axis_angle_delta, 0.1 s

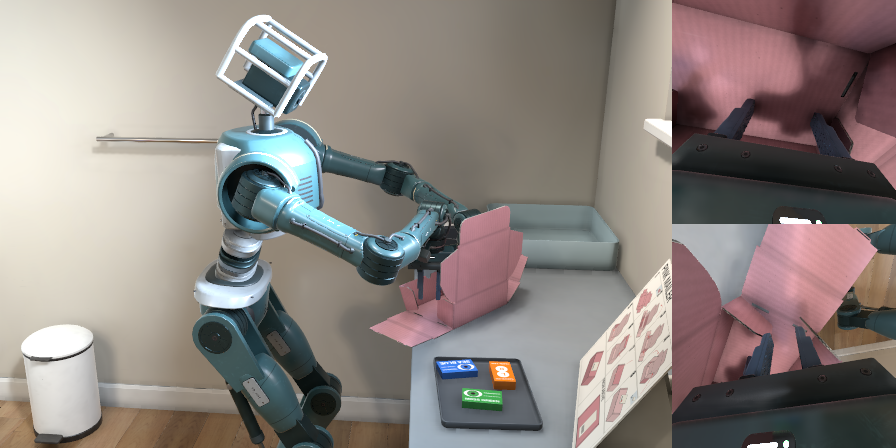R 434 -46 869, 0 1 -100, -100 -1 0, 32. L 548 56 816, 8 -7 -99, 67 74 0, 79. Base. Camera 389 -1756 1599, -10 95 -31, 99 11 0

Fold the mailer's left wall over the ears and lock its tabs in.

right position: 0.1 0.0 1.3; gripper: 3.5
left position: 0.0 0.0 -1.0; rotation: 0.85 -0.40 0.35 0.5; gripper: 7.9
